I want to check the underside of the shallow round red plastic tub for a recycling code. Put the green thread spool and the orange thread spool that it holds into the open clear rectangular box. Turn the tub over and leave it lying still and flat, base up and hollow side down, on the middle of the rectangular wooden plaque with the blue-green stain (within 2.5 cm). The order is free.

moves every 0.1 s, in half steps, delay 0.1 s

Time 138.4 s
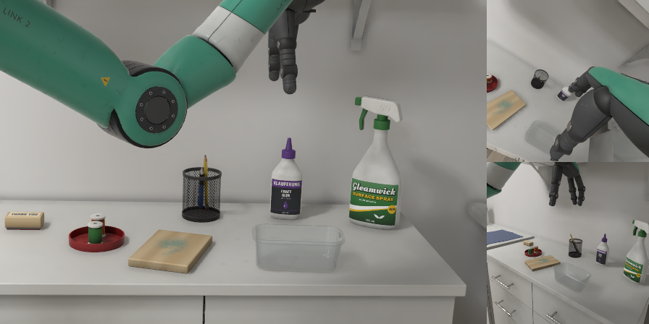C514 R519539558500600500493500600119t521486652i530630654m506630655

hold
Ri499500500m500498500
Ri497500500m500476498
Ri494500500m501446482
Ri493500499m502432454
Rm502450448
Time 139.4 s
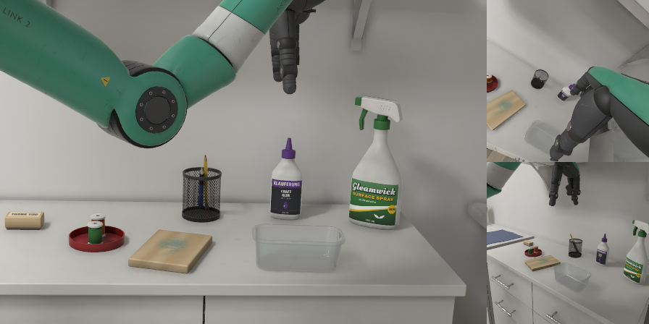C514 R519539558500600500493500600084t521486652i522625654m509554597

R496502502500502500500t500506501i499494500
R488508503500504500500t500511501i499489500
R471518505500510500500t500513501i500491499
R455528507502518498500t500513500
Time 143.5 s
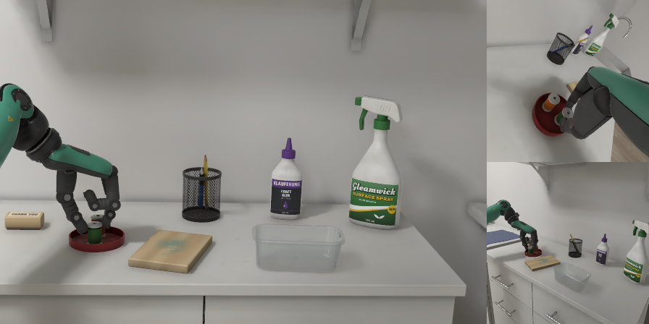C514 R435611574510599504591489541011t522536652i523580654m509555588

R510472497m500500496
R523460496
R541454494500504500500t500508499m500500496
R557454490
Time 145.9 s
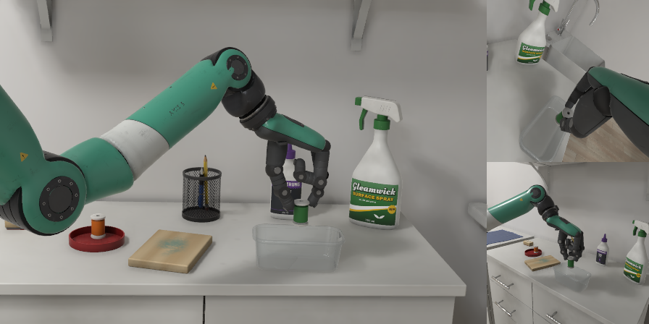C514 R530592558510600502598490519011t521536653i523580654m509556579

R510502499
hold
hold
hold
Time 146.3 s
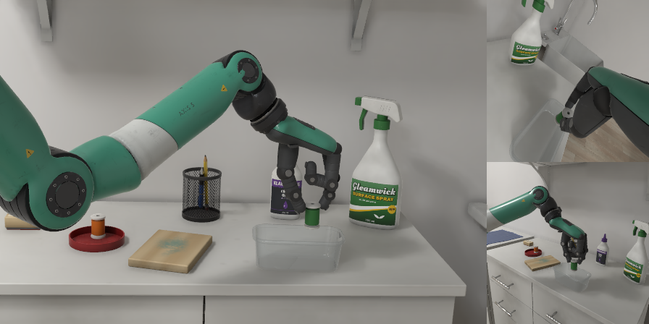C514 R534592558510599502598489518011t521536653i523580654m509556579

hold
R498512502500502500500
R496530504500504500500
R494550503500504500500
R496562504
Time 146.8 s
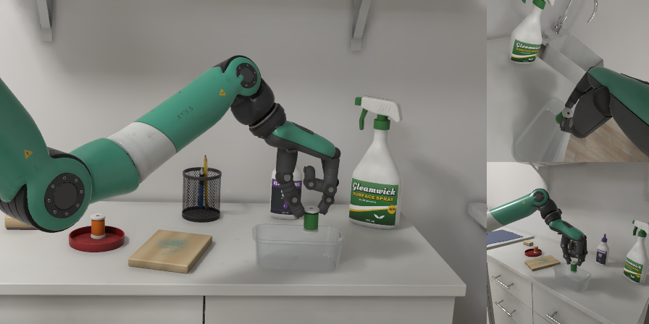C514 R533596558510599501598490517011t521536653i523580654m509556579

R498560502
R500548500
R500530498
R500514500502502500500t502506499i501495499
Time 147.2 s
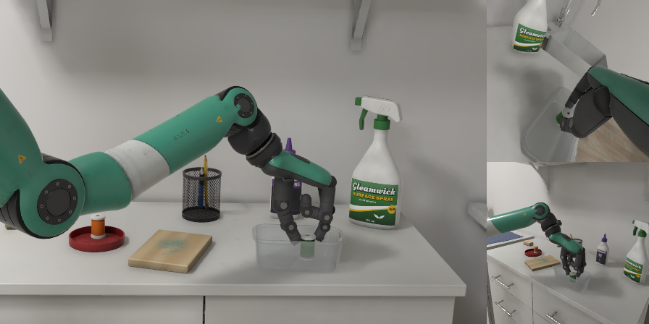C514 R532608558510599501598490516011t521536653i523580654m509556579

R500506500t500502500i500498500
R500502500500500500500t500499500i500501500
Ri500501500
Rt500498500i500502500
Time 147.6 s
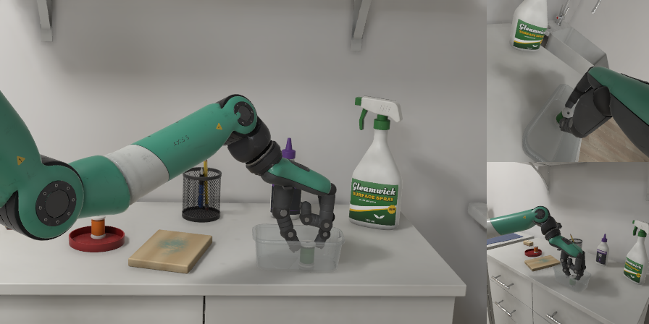C514 R533611558510599502598490515012t522536653i523581655m509556579

Rt500497500i500502500
Ri500502500
R500500500t500497500m500499503
Rt500498500i500502500m500500507
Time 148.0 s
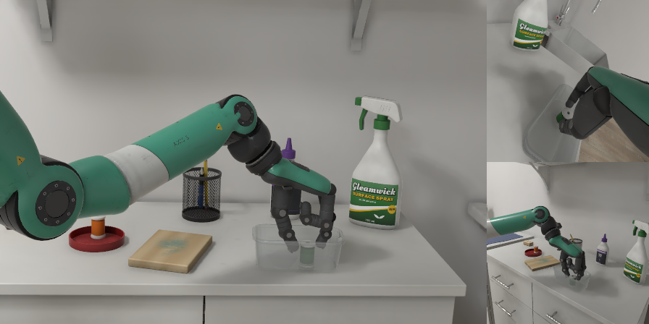C514 R533611558510599502598490515017t521533653i523583655m509556579

Rt500498500m500500507
R500492500m500500508
R498480500i499501500m500500507
R494466501m500500503
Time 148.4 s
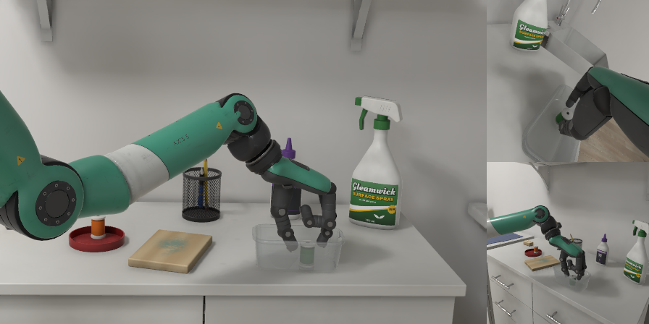C514 R533609558510599502598490515019t521531653i523585655m509555588

R485458504t500497500i499503500m500500503
R467456510502498500500t500495500i499505500
R448460514502498502500
R432470519502498502500m500500501
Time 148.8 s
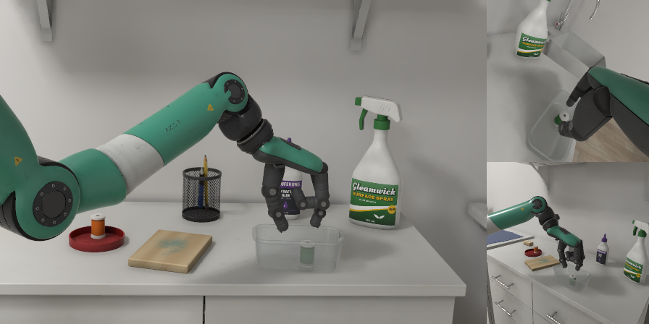C514 R527600560510599503598489516024t521527653i522589655m509555592

R419480521504498502500
R411490524504498502500
R409494526504496504500
R409498526504496504500
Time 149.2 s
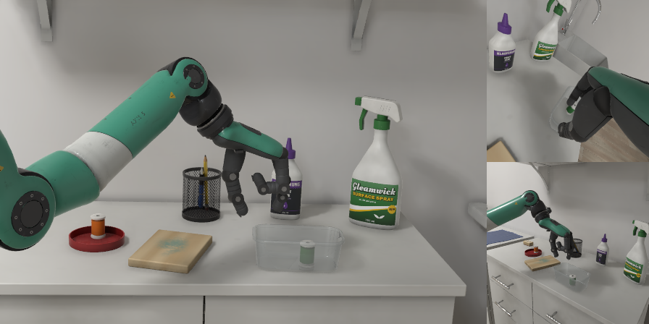C514 R508596565509599506598490518027t521526653i522591655m509555592

R409498524504498504500
R409500524504498502500
R411502524504496502500
R411502526504496504500
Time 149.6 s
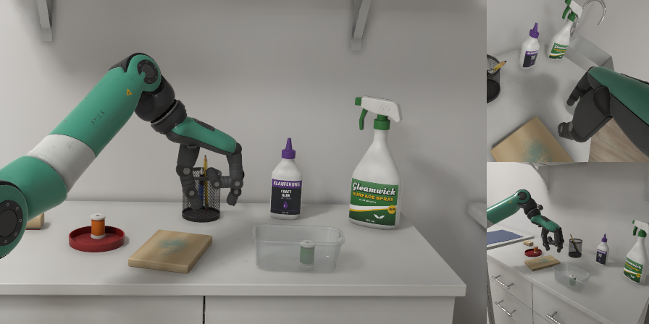C514 R488596570507599509598491520027t521526653i522591655m509555592

R411504524504498504500
R411506524504498504500
R411508524504496504500
R409508524504496502500
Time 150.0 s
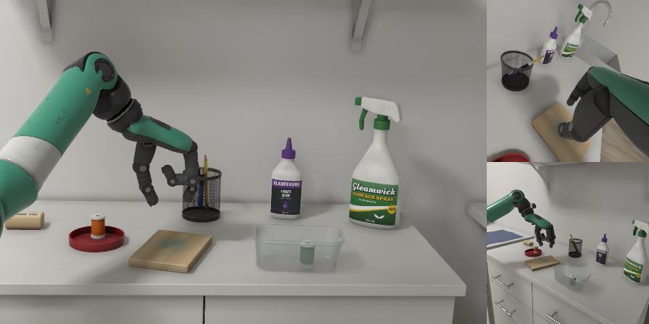C514 R468597576505599513597493521027t521526653i522591655m509555592

R409510524504498502500
R411514526504498504500
R415518525504496504500
R425520520504496502500
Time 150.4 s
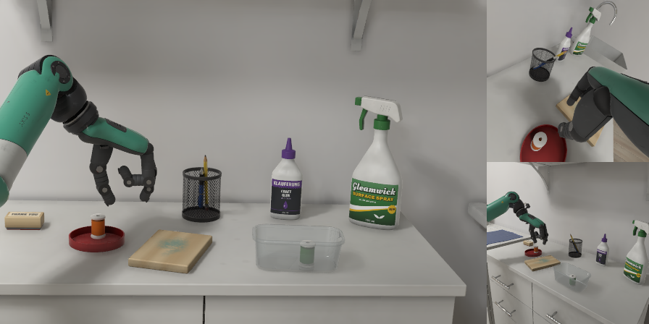C514 R447600582503599516597494523027t521526653i522591655m509555592

R438522515504498502500
R458518512
R477512506502498502500
R490506503
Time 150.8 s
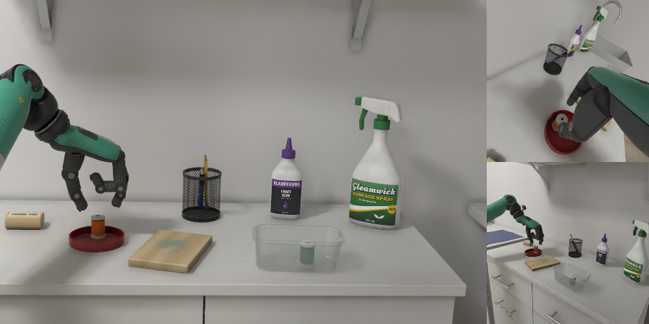C514 R435604585502598518597494524027t521526653i522591655m509555592

hold
hold
hold
R500506500t500502500i500498500
R500514500t501506499i501495499m500500498
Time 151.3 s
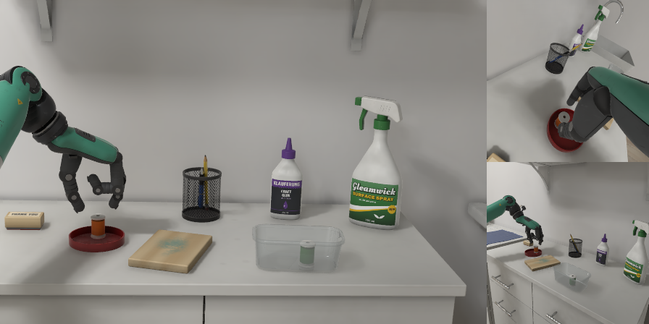C514 R434605585501598518597494525027t521526653i522591655m509555592

R500522500t500505500i500495500m500500501
R500524500t500501500i500499500m500500501
R500522500t500503500i500497500m500500499
R500514500t500502500i500497500m499500500
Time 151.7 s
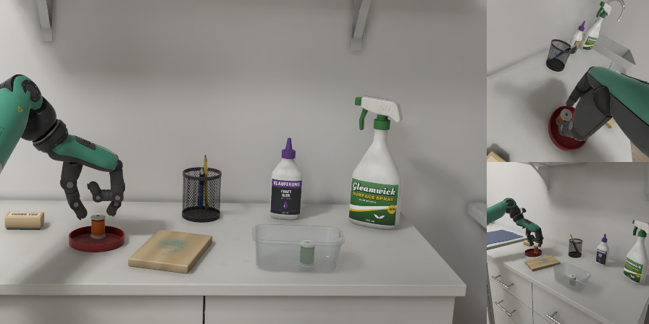C514 R434609585501598518597495525020t521530653i522587654m509555593

R500506500t500508500i501492500
Rt500500501i500500501m500500501
Rt500504499i500496499m500500499
Rt500502500i500497500m500500501
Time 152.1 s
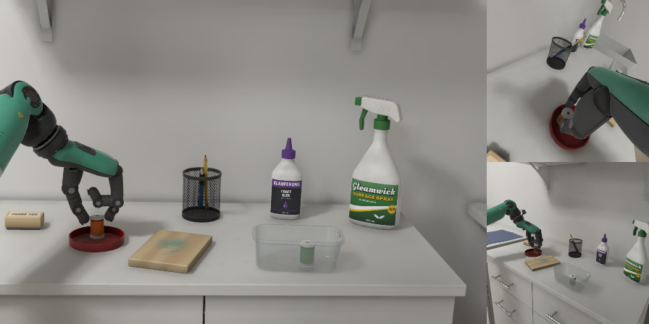C514 R434611585501598518597494525013t522535653i523582655m508554592

Rt500504500i501495500
Rt500499500i500501500m500500501
Rt500503499i500497499m500500498
Rt501507498i501494498m500499496
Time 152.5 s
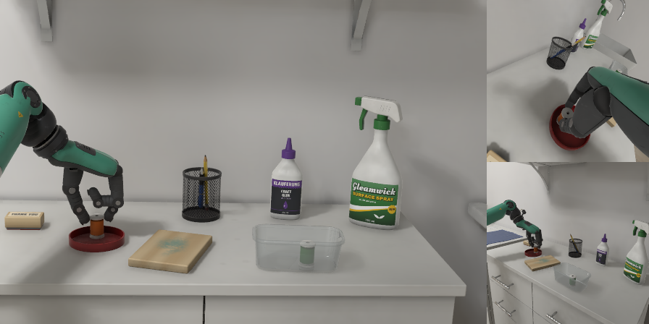C514 R434611585501598518597494525013t522535653i523581655m508554593

Rt501508498i501493498
Rt500509498i501492498m500500496
Rm500500496
Rm500500496
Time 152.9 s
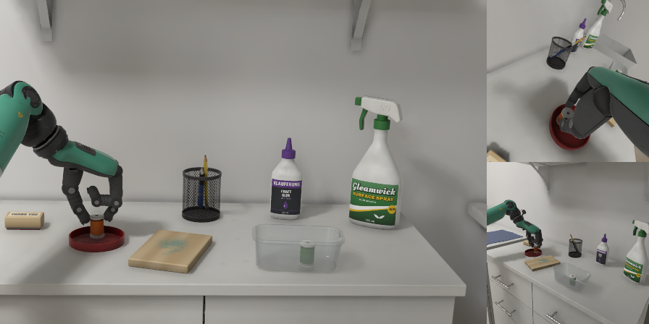C514 R434611585501598518597495525011t522536653i523580654m508554589

R500498500t501508498m500500496
R500492500m500500496
R502484498
R510472497m500500496
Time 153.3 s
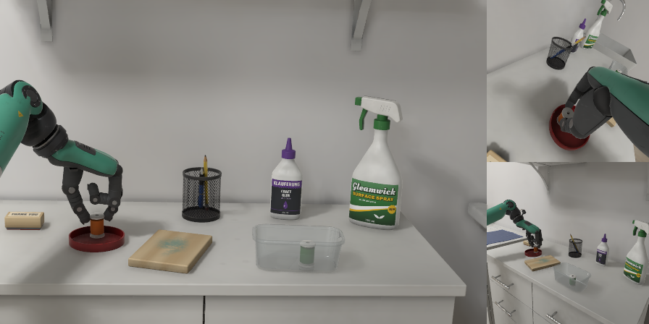C514 R434610585501598518597495525010t521537653i523580654m509554584

R521460496
R537454490
R556452486m500502498
R570460482500498500500
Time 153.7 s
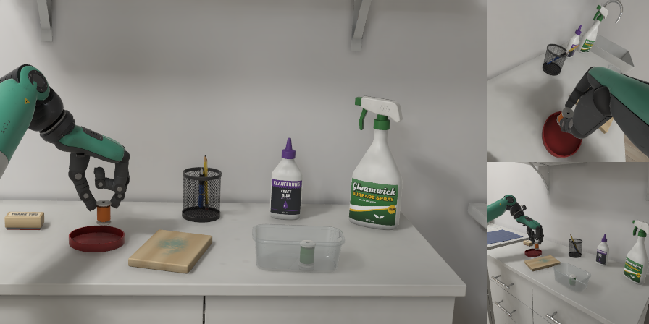C514 R439602584501598518597495525010t521537653i523580654m509554580

R579470480
R587476477
R589480478
R591482478500498500500
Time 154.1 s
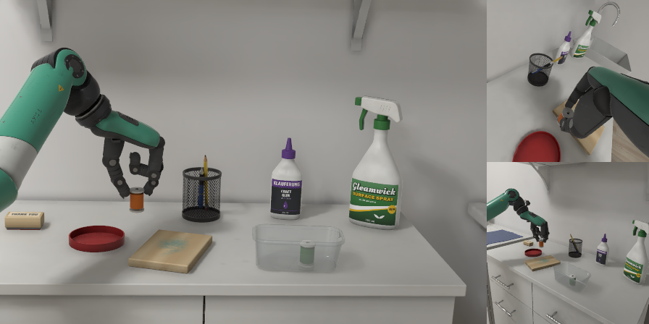C514 R459594579500598518596495526011t521537653i523580654m509556578

R593484476
R593488474500498498500
R595492474
R595494476
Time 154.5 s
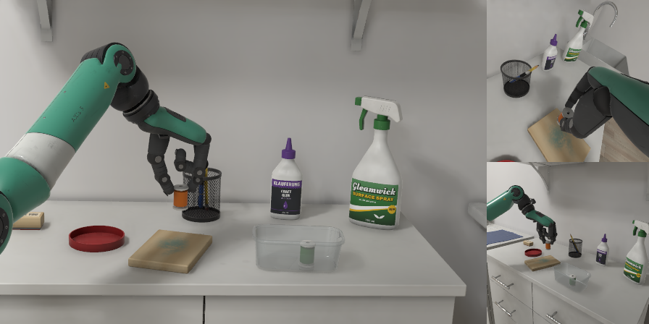C514 R478592574500598518596495528011t521537653i523580654m509556578

R593494476500498500500
R589496476
R589498478
R589500478500500498500t502507498
